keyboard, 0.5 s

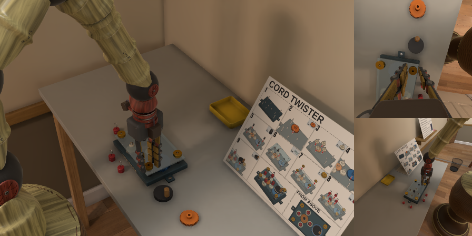R -92 964 965, 1 100 1, -71 1 -70, 32. Base. Camera 1034, -1 64 77, 100 1 0

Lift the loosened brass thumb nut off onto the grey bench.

> e55 j1
